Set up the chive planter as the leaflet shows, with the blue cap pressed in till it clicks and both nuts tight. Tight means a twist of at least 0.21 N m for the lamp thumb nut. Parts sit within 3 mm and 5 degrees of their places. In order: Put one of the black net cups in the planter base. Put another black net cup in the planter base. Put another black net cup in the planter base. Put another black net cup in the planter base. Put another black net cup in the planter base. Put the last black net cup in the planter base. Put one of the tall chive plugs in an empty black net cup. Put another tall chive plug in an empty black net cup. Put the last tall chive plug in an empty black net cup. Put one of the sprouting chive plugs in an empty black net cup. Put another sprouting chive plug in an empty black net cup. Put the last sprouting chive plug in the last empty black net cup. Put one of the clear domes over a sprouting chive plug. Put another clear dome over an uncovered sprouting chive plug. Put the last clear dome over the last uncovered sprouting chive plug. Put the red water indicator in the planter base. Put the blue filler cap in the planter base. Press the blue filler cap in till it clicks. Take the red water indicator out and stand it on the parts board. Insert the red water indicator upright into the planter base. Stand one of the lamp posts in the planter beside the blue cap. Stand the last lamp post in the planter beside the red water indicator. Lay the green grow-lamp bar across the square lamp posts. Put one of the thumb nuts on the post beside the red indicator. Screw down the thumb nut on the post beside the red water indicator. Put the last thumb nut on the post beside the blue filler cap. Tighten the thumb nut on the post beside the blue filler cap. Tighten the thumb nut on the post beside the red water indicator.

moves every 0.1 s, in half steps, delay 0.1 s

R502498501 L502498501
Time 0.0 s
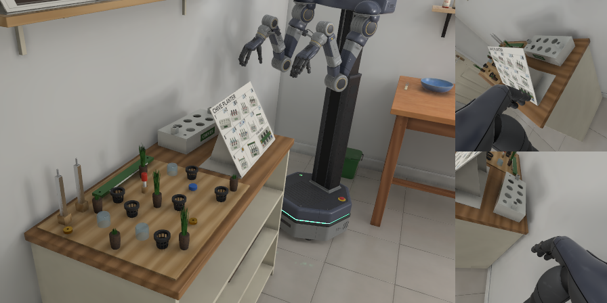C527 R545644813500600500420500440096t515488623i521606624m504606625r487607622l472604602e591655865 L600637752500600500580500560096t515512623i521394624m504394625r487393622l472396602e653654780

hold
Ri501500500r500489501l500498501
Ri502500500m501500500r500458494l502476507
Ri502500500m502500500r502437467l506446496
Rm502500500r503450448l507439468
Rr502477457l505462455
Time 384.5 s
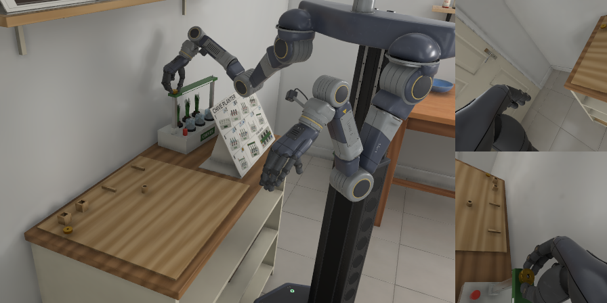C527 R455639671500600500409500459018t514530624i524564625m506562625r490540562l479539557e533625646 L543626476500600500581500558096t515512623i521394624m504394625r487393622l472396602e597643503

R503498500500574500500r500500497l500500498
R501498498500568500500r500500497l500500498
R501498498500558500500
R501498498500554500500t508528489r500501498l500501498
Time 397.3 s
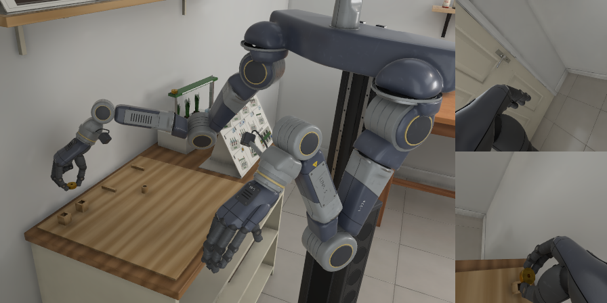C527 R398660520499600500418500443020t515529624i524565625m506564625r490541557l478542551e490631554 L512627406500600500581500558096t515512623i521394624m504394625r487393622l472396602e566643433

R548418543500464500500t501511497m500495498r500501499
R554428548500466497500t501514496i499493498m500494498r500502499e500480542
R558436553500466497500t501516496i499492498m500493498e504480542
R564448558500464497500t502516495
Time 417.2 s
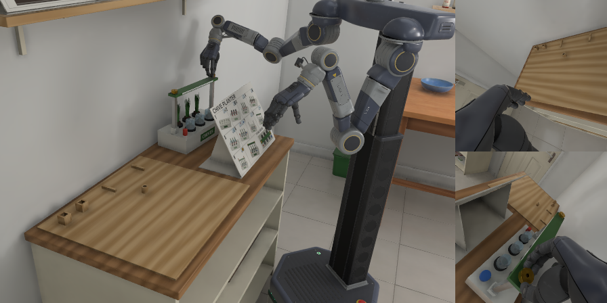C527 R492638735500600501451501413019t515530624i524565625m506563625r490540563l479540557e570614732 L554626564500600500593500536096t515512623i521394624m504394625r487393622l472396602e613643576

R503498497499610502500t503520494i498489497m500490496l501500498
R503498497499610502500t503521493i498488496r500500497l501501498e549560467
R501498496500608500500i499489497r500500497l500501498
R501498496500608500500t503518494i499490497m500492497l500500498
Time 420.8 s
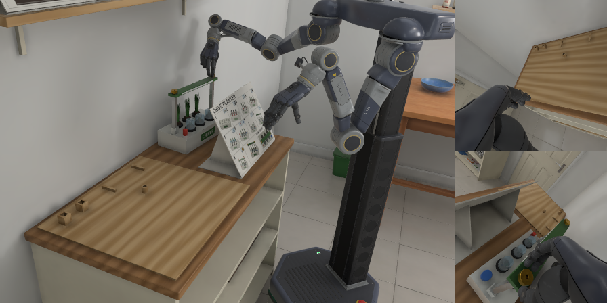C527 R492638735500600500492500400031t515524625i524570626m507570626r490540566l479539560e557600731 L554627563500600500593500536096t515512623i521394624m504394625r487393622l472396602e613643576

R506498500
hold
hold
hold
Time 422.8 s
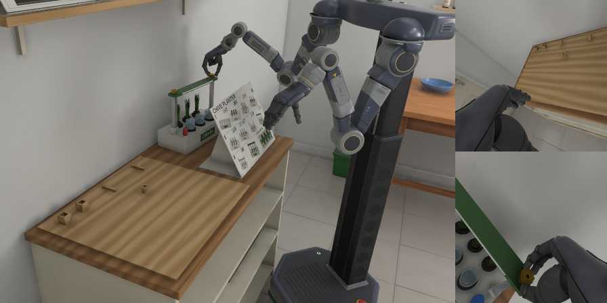C527 R492638735500600499408501539020t513529624i524564625m506564625r490541557l478541552e579631720 L554626564500600500593500536096t515512623i521394624m504394625r487393622l472396602e613643576

R501500496503608499500t504512497m500496499
R501500496503610499500t504511498i499494499r500502499e432478481
R501500498501610498500t503512497i499493498
R501498498501602498500m500495498
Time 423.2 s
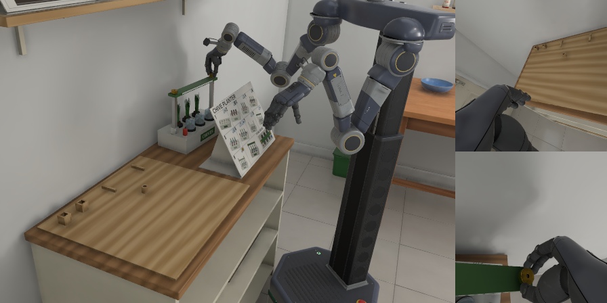C527 R492638735499600499467501594021t514529624i524565625m506565625r490542556l478542551e566628715 L554627563500600500593500536096t515512623i521394624m504394625r487393622l472396602e613643576

R501498496501562498500t503511497
R503498497503522499500t503510497i499494498m500496498
hold
Rt503511497
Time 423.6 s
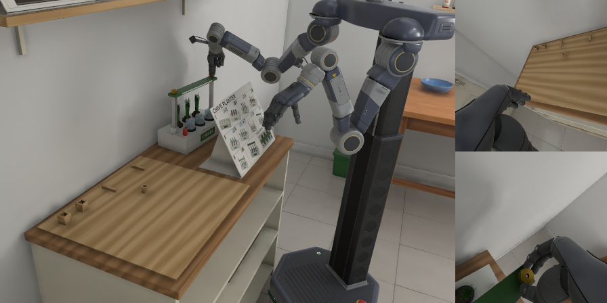C527 R492638735499600500505500600021t514529624i524565625m507564625r490543556l478542551e560625712 L554626564500600500593500536096t515512623i521394624m504394625r487393622l472396602e613643576

Rt503514496i498492498m499494498
Rt503516496i498491498m499493498
R501496498t501508498i499495499m500497499
R503494499500498500500t500499500i501500500m501500500
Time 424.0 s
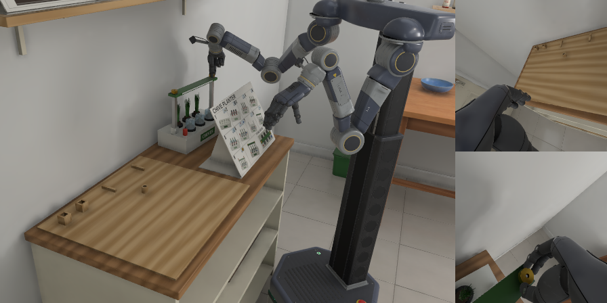C527 R492638734500600500505500600020t515530624i524565625m506564625r490543556l478542551e560625712 L554626563500600500593500536096t515512623i521394624m504394625r487393622l472396602e613643576

R503494499498474499500t500498500i501501500m501502500
R503494499498434499500t500497500i500503500m500503500e545520523
R503496497500406500500t500497500m500503500
R505498498500398500500
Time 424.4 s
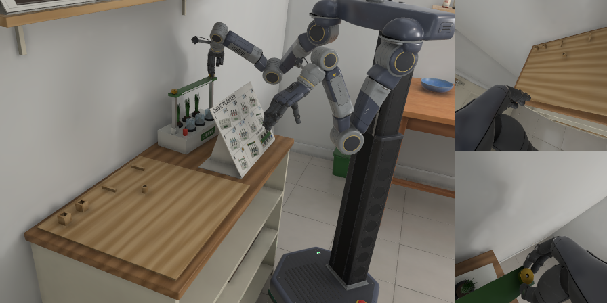C527 R492638734501600499471501596026t515527624i524568626m507567625r490543556l478542551e568629716 L554627563500600500593500536096t515512623i521394624m504394625r487393622l472396602e613643576

R504498500499398502500i500501500e562518521
R503498499499400502500t500499500r500500501l500500501
R503498499499400502500m500501500r500498504l501498503
R503498499499398502500r500499503l501497504
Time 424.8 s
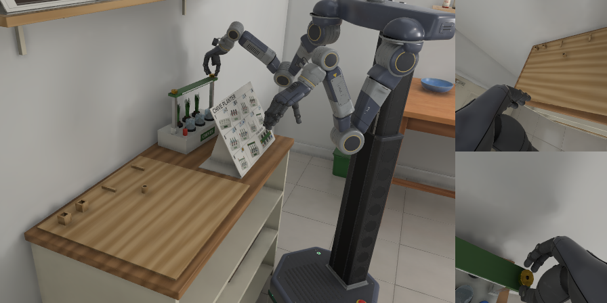C527 R492638734501600500412501548029t514525624i524569626m507568625r490543557l478542552e580631720 L554626563500600500593500536096t515512623i521394624m504394625r487393622l472396602e613643576

R502498501499398502500t501499500r500498506l500499504
R504498501500398500500l500500502e497464542
R504498500498398499500r500500504l500500502
R504498501497398501500r500500502l500500502
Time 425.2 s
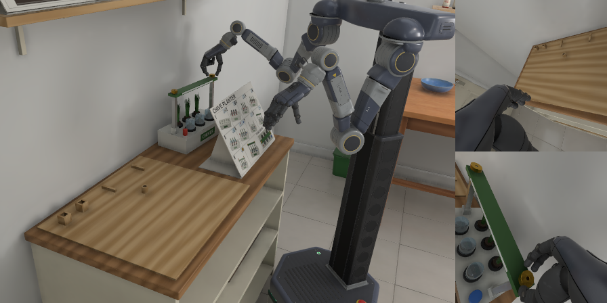C527 R492638734501600501404501472030t515524624i524569626m507569625r490540563l478540556e579624728 L554627563500600500593500536096t515512623i521394624m504394625r487393622l472396602e613643576

R503498499497398501500i499501500r500500502
R503496499500398500500l500500502
R503496499500398500500r500500502
R503498499500398500500
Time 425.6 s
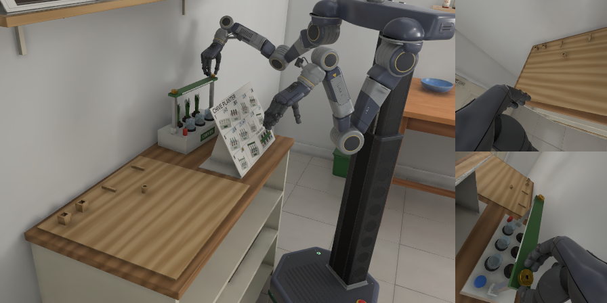C527 R492638735501600501452501412031t515524624i523570626m507569625r490540565l478539558e566609733 L554626564500600500593500536096t515512623i521394624m504394625r487393622l472396602e613643576

R503496497499422502500l501500501
R503496497499464502500
hold
hold
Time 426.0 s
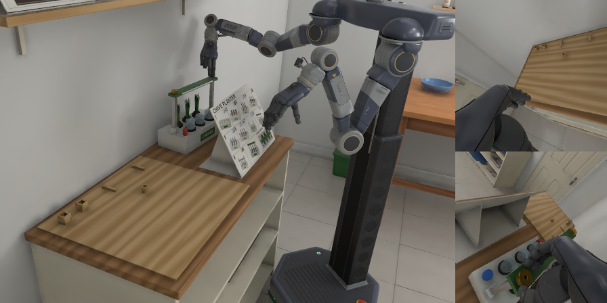C527 R492638734500600500496500400031t515524624i523570626m507569625r491540566l479539559e558600732 L554627563500600500593500536096t515512623i521394624m504394625r487393622l472396602e613643576

hold
hold
R503500499t500503500i500495500m500496500
R503502499500502500500t500504500i500494500m500495500
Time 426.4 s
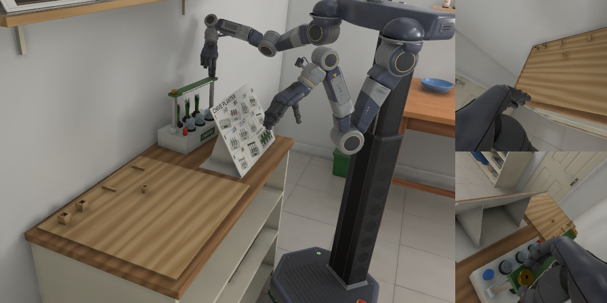C527 R492638735500600500495500400031t515524624i523570626m507569625r491540566l479539560e558600732 L554626564500600500593500536096t515512623i521394624m504394625r487393622l472396602e613643576

Rm500495500
R505502498500506500500t500499500i500499500m499500500
R505500498500526500500t501510497i500494498m499496498r500500498l500500499
R503500499500548500500t502520494i499490497m499491496r500500497l500500497e543538512
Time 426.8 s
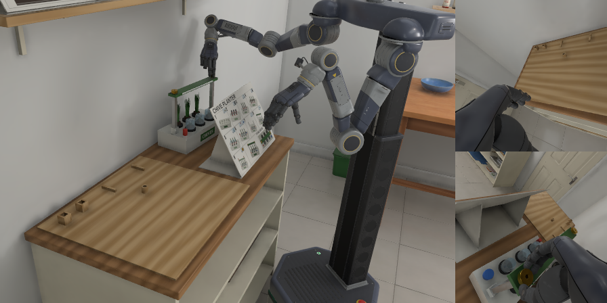C527 R492639734500600500490500400024t515526624i523565626m506565625r491540566l479539559e560603732 L554626563500600500593500536096t515512623i521394624m504394625r487393622l472396602e613643576

R503498499502574501500t502521493i499489496
R504498500502594501500t502519495i498491497r499500497l501500497
R505498498499604502500t502519494i498490497m500491497r499500497
R503498497500606500500t503521493i498489496m500490496l501501498
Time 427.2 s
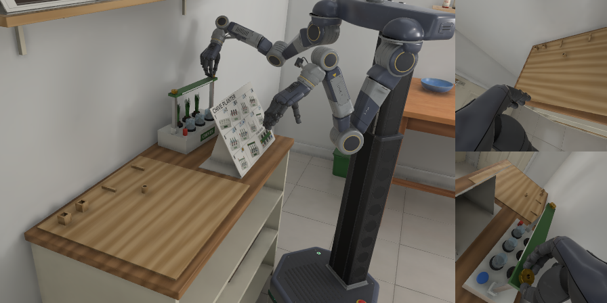C527 R492639735500600501435501424019t514529623i524563625m506563624r490540563l479539556e575618732 L554626564500600500593500536096t515512623i521394624m504394625r487393622l472396602e613643576

R501498496500606500500t503522493r500500497l500500498
R501498496499604502500t504521493i498489497l500500498
R503498499499604502500t504520494i498490498m500491497r500501497l500500498e518536468
R503498497500606500500t504518495i498491498m500492497r500501497l500501498
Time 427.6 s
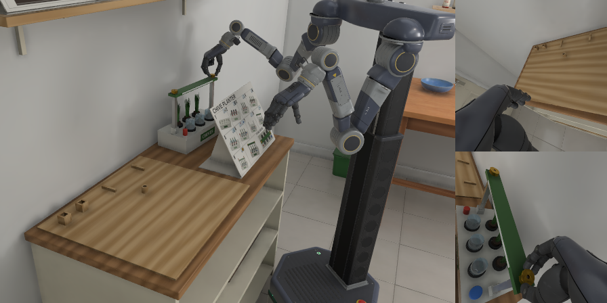C527 R492639735500600500400500495019t514529624i524563625m506563624r490540559l479540554e582629724 L554626563500600500593500536096t515512623i521394624m504394625r487393622l472396602e612643576

R501498496501606498500t504516495i499492497m500493497
R501498496501604498500t503513497i499493498m500494498r500501498l500501499
R501498498500604500500t503510497i499495498m500495498l500501499e450490479
R501498498500606500500t503509498r500501499
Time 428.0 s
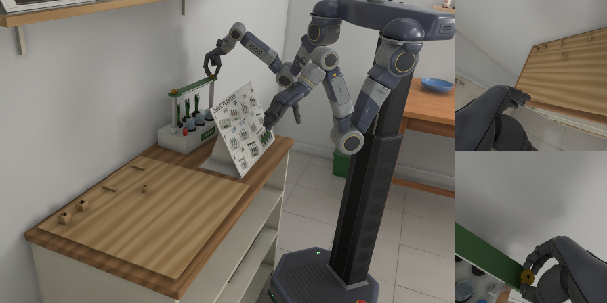C527 R492639735500600499427500568020t514529624i524563625m506564625r490541557l478541552e576631718 L554626563500600500593500536096t515512623i521394624m504394625r487393622l472396602e613643576

R503498497501606498500t503509498m500496499r500502499
R503498497501598498500t503510497m500495498e424466480
R501496496501560498500t503513497i499493498
R501496496501522496500m500494498
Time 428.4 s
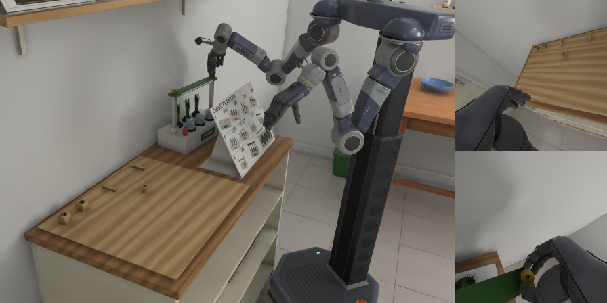C527 R492639735499600500492500600020t515528624i524563625m506564625r490543556l478542551e563626714 L554627563500600500593500536096t515512623i521394624m504394625r487393622l472396602e613643576

Rt503515496i498492498m500493497
hold
Rt503513496
hold
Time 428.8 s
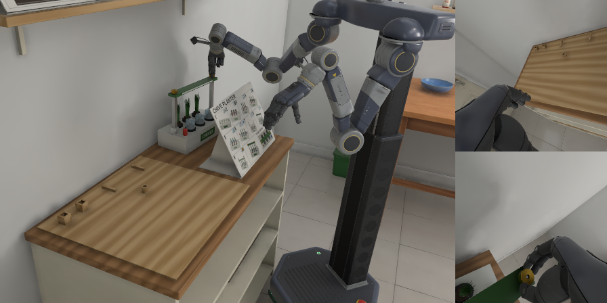C527 R492639735500600500496500600020t515529624i523564625m506564625r490543556l478542551e562625714 L554626564500600500593500536096t515512623i521394624m504394625r487393622l472396602e613643576

hold
Rt503512497i499493498m499494498
R503496497
hold
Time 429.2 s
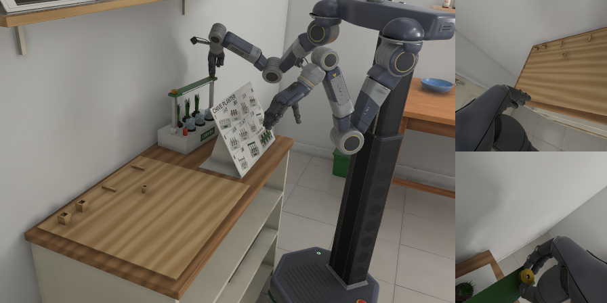C527 R492639735500600500496500600020t516529624i524564625m506564625r490543556l478542551e562625714 L554626564500600500593500536096t515512623i521394624m504394625r487393622l472396602e613643576

hold
R503494497499498502500t502509498i499494498m500495498
R503492497499490502500t501503499i500498499m500498499
R503492499500456500500t500499500i500501500m500501500
R503494499500420500500t500498500i500502500m500502500
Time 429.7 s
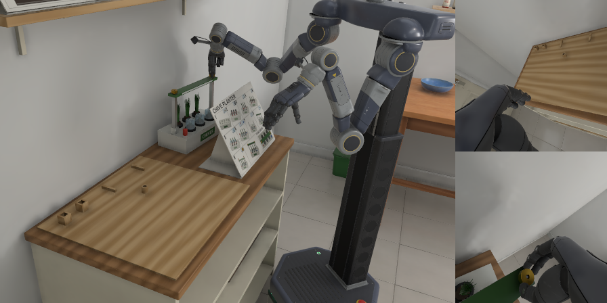C527 R492638734500600500488500599021t516528624i524565625m505564625r490543556l478542551e565627715 L554626563500600500593500536096t515512623i521394624m504394625r487393622l472396602e613643576

R504498500500404500500t500497500i500503500m500504500e564524524
R504498500500402500500t500497500i500504500
R504498500500402500500
R503500499499402502500t499499500i500502500m500502500r500499502l500499501e543500523
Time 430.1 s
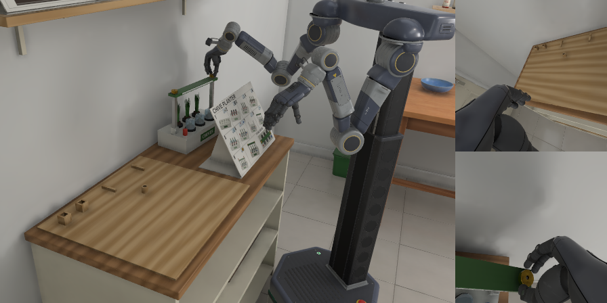C527 R492638734501600500425501566028t516525624i524568625m505568625r490543556l478542551e577631720 L554626563500600500593500536096t515512623i521394624m504394625r487393622l472396602e612643576

R503500499497402501500m501501500r500498506l501498505
R504498500498400499500t499499500r500498504l500499504 L503500499
R504498500499400502500r500498506l500499503
R502498501499402502500r500499505l501498503
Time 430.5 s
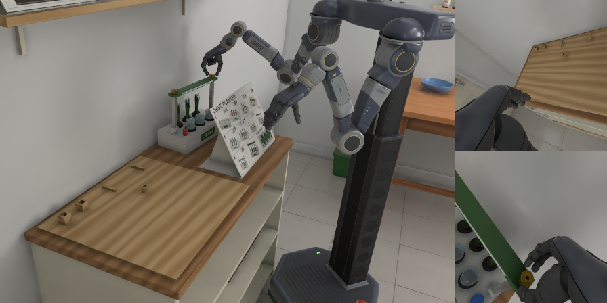C527 R492638734501600501400501496030t515524624i524569625m506569625r490541560l478540555e581627726 L554626564500600500593500536096t515512623i521394624m504394625r487393622l472396602e613643576

R502498501498402499500m500501500l501499503
R503498499498400499500
R503498499499400502500r500500501l500500501
R503498499499402502500l500500501
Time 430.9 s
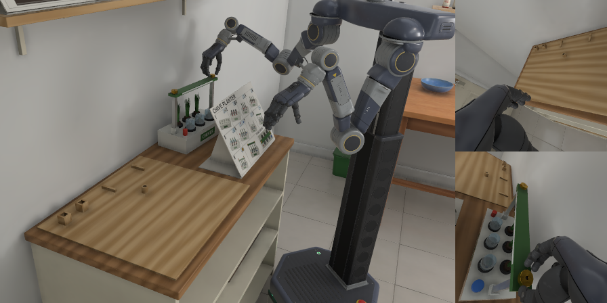C527 R492638734501600501430501428031t515524624i524570625m506570625r490540565l479539558e572615733 L554626564500600500593500536096t515512623i521394624m504394625r487393622l472396602e613643576

R503498497500402500500l500500501
R503496497500408500500
R505496498500442500500
R504496500
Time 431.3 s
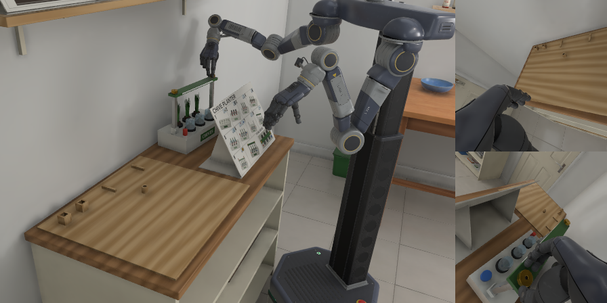C527 R492638734500600500492500400031t515524624i524570625m506570625r490540566l479539559e558600732 L554627564500600500593500536096t515512623i521394624m504394625r487393622l472396602e613643576

hold
hold
hold
hold
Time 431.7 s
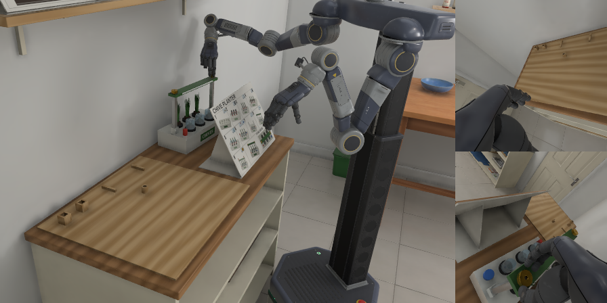C527 R492637735500600500496500400031t515524624i524570625m506570625r490540566l479539559e558599732 L554626564500600500593500536096t515512623i521394624m504394625r487393622l472396602e613643576

R503500499
R503502499
hold
hold
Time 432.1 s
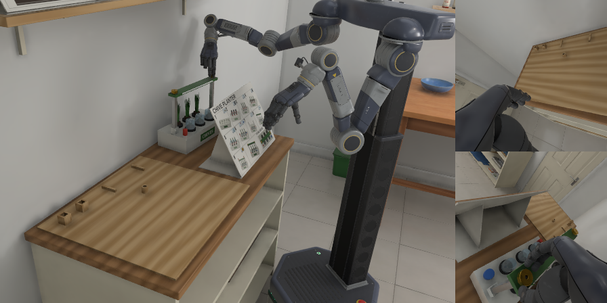C527 R492638735500600500495500400031t515524624i524570625m506570625r490540566l479539559e558599732 L554627563500600500593500536096t515512623i521394624m504394625r487393622l472396602e613643576

hold
Rt500504500i500495500m500496500
R503500497499502502500
R503502497i500495500m500496500
R504502500500506500500t500500501m500496500e507502505
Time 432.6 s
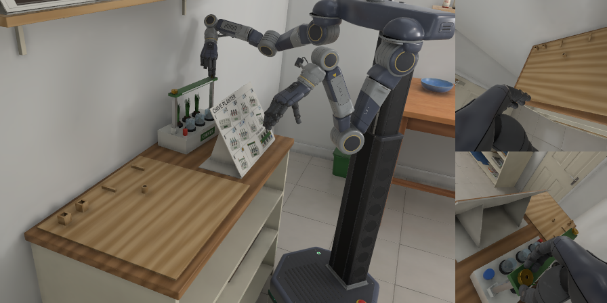C527 R492638734500600500494500400025t515527624i524566625m506567625r490540566l479539559e558600732 L554626564500600500593500536096t515512623i521394624m504394625r487393622l472396602e613643576

R504500500500526500500t501511497i499494498m500495498r500500499e524518511
R504500500500548500500t502524492i498488496m499491496r500500497l501501498
R504500500500574500500t502521493i498490497m499493497
R503498497500596500500t503518495i498489497r500500497l501501497
